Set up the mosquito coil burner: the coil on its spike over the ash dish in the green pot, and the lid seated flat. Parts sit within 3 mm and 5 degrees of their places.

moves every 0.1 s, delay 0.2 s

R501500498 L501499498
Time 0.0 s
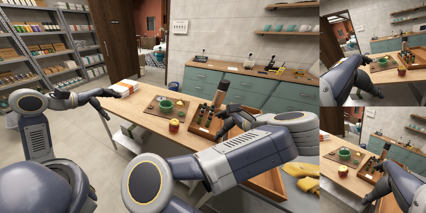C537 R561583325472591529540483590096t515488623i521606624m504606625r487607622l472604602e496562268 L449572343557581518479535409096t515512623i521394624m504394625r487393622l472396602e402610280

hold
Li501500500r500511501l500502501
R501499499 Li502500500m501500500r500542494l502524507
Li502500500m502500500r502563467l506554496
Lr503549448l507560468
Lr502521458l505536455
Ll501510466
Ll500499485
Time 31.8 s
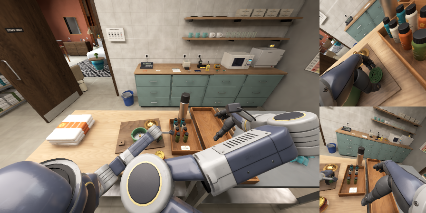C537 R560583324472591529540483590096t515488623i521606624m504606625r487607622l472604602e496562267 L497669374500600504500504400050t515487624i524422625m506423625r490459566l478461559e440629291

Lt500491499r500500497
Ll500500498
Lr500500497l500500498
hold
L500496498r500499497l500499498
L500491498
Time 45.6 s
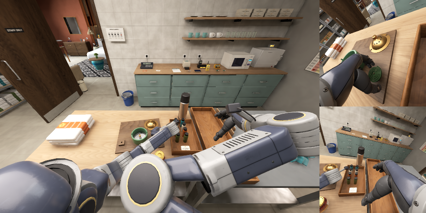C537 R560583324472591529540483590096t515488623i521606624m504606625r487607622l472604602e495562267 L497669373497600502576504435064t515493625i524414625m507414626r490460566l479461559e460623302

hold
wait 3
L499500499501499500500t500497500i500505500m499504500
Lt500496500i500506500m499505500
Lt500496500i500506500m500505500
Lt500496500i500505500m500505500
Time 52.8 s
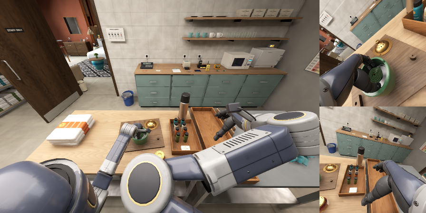C537 R560583325472591529540483590096t515488623i521606624m504606625r487607622l472604602e496562267 L463661374500600507498507400051t516488625i524419626m507424625r490457556l478458551e435634274

Lt500506499m500492500
Lm500491500
Lt500508499
Lm499490500
Lt500509500m499489501
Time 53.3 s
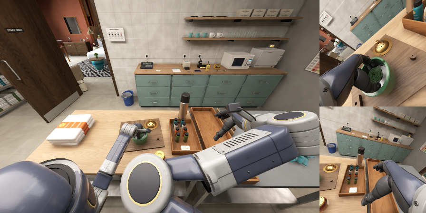C537 R560583325472591529540483590096t515488623i521606624m504606625r487607622l472604602e496562267 L463661374500600507498507400051t516487625i524419626m507424625r490457556l478458551e435634274

Lt500510500m499488501
Lt500511499m499487501
hold
Lt501512499m500487501
Lm500486501
Lt501514499m500485501
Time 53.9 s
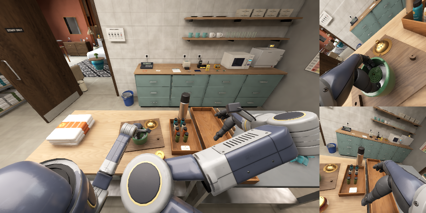C537 R560583325472591529540483590096t515488623i521606624m504606625r487607622l472604602e496562267 L463661374500600507498507400051t516487625i524419626m506423625r490457556l478458551e435634274

Lt501514498m500485500
Lt501515498m500484500
Lt500516498
Lt500518498m499483500
Lt499513499i499501500m500493501r500503510l501502508
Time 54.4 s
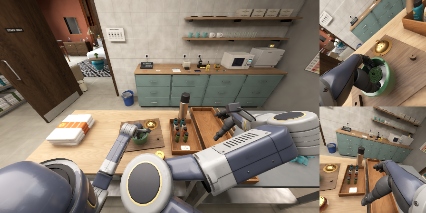C537 R560583325472591529540483590096t515488623i521606624m504606625r487607622l472604602e496562267 L463661374500600507498507400050t516486625i524419626m507423625r490457556l478458551e435634274

Lt499503500i499503500m499500500r500503509l501502507
L500498498t500498499i499505499m500502499r500501503l500501503
L500497498499500500500m500502499r500500497l500500498
L500496499t500496500i500504500m500505500
Lt500497500i500503500m500504500r500500497l500499498
